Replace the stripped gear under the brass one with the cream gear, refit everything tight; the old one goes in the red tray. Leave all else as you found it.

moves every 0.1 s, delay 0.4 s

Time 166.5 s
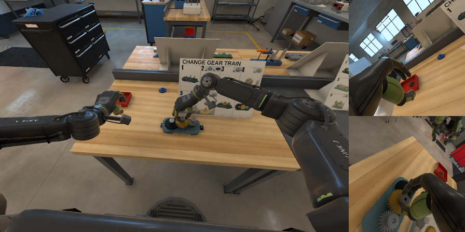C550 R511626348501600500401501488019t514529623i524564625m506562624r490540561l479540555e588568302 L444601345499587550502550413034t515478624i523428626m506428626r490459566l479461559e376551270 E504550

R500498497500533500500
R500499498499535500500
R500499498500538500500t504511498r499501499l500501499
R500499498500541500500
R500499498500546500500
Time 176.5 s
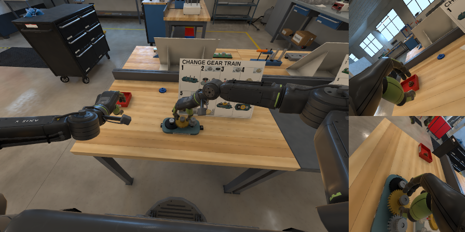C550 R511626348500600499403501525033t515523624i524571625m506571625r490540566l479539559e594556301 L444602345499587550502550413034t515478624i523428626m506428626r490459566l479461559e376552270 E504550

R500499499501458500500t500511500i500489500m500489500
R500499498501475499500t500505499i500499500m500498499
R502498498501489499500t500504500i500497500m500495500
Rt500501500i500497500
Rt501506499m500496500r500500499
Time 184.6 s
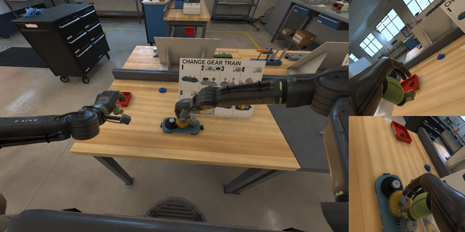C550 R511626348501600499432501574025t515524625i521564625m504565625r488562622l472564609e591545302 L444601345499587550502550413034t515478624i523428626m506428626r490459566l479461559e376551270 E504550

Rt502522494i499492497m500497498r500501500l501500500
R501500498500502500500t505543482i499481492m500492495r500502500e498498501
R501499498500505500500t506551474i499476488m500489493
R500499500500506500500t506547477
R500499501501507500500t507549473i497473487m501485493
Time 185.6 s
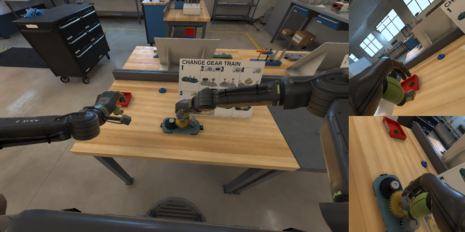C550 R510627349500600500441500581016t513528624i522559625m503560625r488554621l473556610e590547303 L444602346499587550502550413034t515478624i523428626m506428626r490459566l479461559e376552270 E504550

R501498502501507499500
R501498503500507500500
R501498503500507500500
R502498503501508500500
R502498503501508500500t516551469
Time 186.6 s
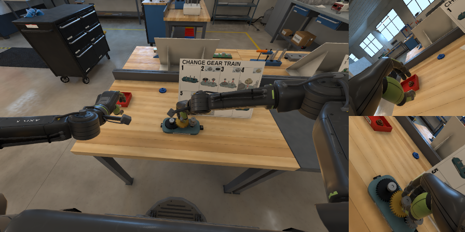C550 R510627349500600500462500592014t508529623i522558625m499559625r487554621l473556610e588549304 L444602346499587550502550413034t515478624i523428626m506428626r490459566l479461559e377552271 E504550

hold
R500499500500501500500
hold
Rt516553467i498471484m495481490
R500499500500503500500
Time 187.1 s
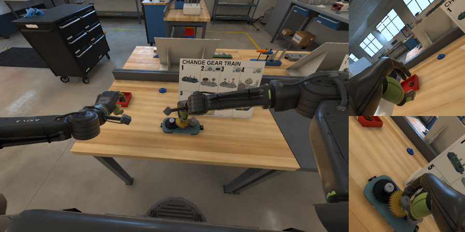C550 R511627349501600500473500596016t510529624i522559625m506560626r488554621l473556610e586549305 L444602346499587550502550413034t515478624i523428626m506428626r490459566l479461559e377551271 E504550

R500499500500505501500
R500499500500506501500t517553467m496480489
R500499501500507500500
R500499501500507500500t519553466m495479488
R500499500500507500500
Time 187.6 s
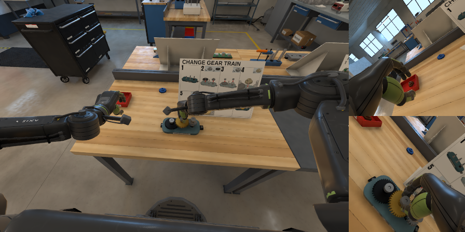C550 R511627349501600500475500597017t511528624i522559625m509561626r488554621l473556610e586549305 L444602345499587550502550413034t515478624i523428626m506428626r490459566l479461559e376551270 E504550

R500499500500508500500
R500499500500508500500t520553466m494478488
R500499500501507500500
R500499500501507500500
R500499501500506500500m498479489
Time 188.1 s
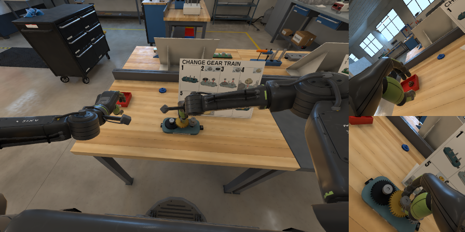C550 R511627349500600499485501599016t510528624i522558625m511561625r488554621l473556610e584550305 L444602345499587550502550413034t515478624i523428626m506428626r490459566l479461559e376551270 E504550

hold
hold
Rm494477487
hold
R500499500500503500500
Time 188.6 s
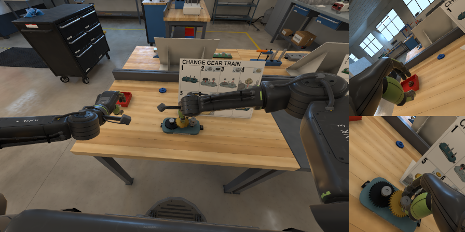C550 R511627349501600500498500600016t510528624i522558625m507561625r488554621l473556610e582551306 L444602345499587550502550413034t515478624i523428626m506428626r490459566l479461559e376551270 E504550

R500499500500506500500t520553465m500481490
R500499501501508500500i498471484m501483491e494500502
R500499501501508501500
hold
R500499501500503500500
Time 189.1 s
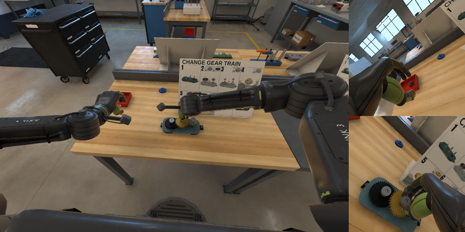C550 R511627349501600499499501600015t510528624i522559625m504560624r488554621l473556610e581551306 L444602346499587550502550413034t515478624i523428626m506428626r490459566l479461559e376551270 E504550

hold
hold
R501499499500500500500
hold
hold
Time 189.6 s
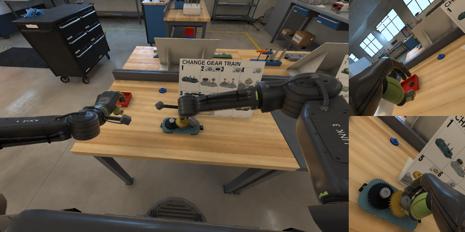C550 R511627349500600500508500600015t509529624i522559625m504560625r488554621l473556610e580552307 L444602346499587550502550413034t515478624i523428626m506428626r490459566l479461559e376552271 E504550

hold
R501499499500500500500
hold
hold
hold
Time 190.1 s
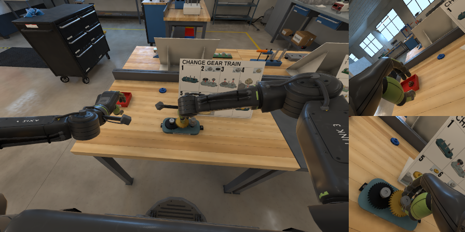C550 R511627349501600500507500600015t510529623i522559625m504560625r488554621l473556610e580552307 L444602345499587550502550413034t515478624i523428626m506428626r490459566l479461559e376552270 E504550

R501499499500500500500
hold
hold
hold
R500499500500504500500t520551469i498472485m501484492
R500499501500505500500t510525492i498487495m500492497
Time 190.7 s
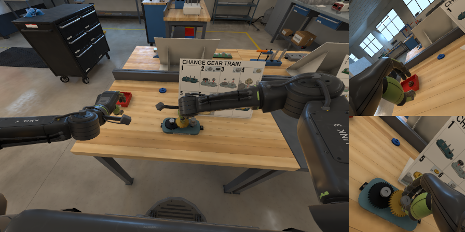C550 R511627349501600500505500600015t510529623i522560625m504561625r488554621l473556610e581551307 L444602345499587550502550413034t515478624i523428626m506428626r490459566l479461559e377551270 E504550

R500499502500504500500t500499500i500501500m499500500
R500497501500502500500t500498500i500503500m500502500r500503500l500503500
R501485500t501497499i500505500m500505500r500505500l500505500
R503472499501500500500t503499499i500503500m501503500r500506500l500506500
R516466495505499500500t502496500i500505500m500505500r500510500l500510500
R530469490509498500500t503494501i500509500m500509500r500512500l500510500e533479486
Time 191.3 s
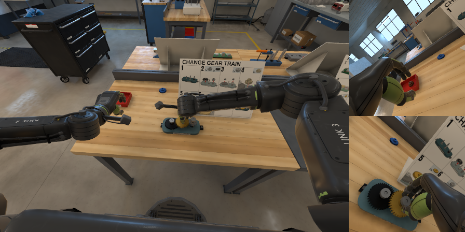C550 R511627349501600500509500600019t508526624i522560625m503561625r488554621l473556610e579552307 L444602345499587550502550413034t515478624i523428626m506428626r490459566l479461559e376552270 E504550

R543475487513497499500t503489501i500514500m500514500r500516500l499518500
R550480485516497499500t503497500i499507500m500506500r500509500l500510500
R553483485516496499500t502491500i499511500m500510500r500513500l501511499
R552484485516496499500t501496500i500504500m500504500r500506500l500505499e550500461
R552484485516496499500t501490500i500510500m500510500r500511500l500510500e551502453
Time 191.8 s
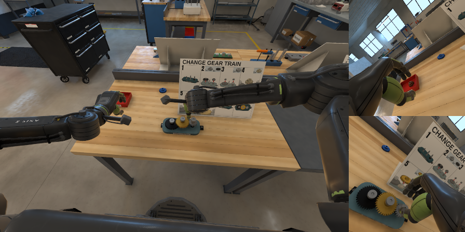C550 R519613347500600509507491599035t512521624i522570625m504571625r488568621l473569610e588544303 L444602345499587550502550413034t515478624i523428626m506428626r490459566l479461559e377551270 E504550

R549484485516496500500t501496500i500504500m500504500r500504500l500505500e546506448
R541487487513497500500t501493500i500507500m500507500r500507500l500507499e537510451
R530491490510498499500l500503499e525509462
R517495495l500503499
hold
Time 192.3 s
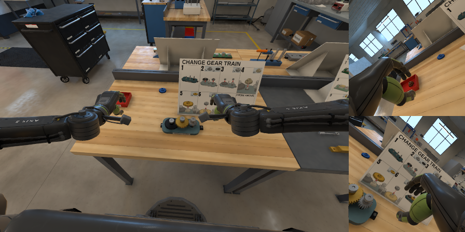C550 R544605342500593536500464593056t514511624i521582625m504582625r487583621l472585609e615543284 L444602345499587550502550413034t515478624i523428626m506428626r490459566l479461559e376552270 E504550

R500499500500500500500i500501500
Rl500499500
R500499499
Rl500499501
hold
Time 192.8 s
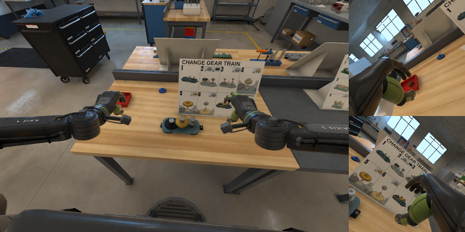C550 R557600339499587550497450587069t515505624i521589625m504589625r487589621l472591608e627546268 L444602346499587550502550413034t515478624i523428626m506428626r490459566l479461559e376552271 E504550

hold
Rl500501500
hold
hold
hold
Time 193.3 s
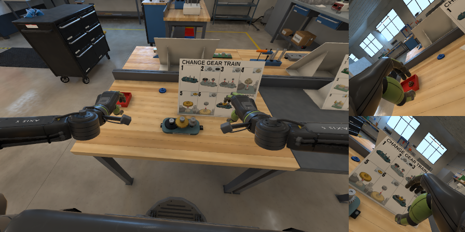C550 R557600339499587550497450587070t515504624i521589625m504589625r487589621l472590609e627546268 L444602345499587550502550413034t515478624i523428626m506428626r490459566l479461559e376552270 E504550

hold
hold
hold
hold
hold
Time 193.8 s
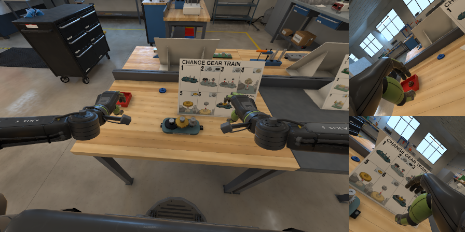C550 R557600339499587550497450587070t515504624i521589625m504589625r487589621l472590609e627546268 L444602346499587550502550413034t515478624i523428626m506428626r490459566l479461559e376552270 E504550

hold
hold
hold
hold
hold
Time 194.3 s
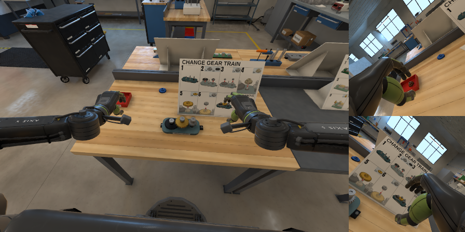C550 R557600339499587550497450587070t515504624i521589625m504589625r487589621l472590609e627546268 L444602346499587550502550413034t515478624i523428626m506428626r490459566l479461559e376552270 E504550

done
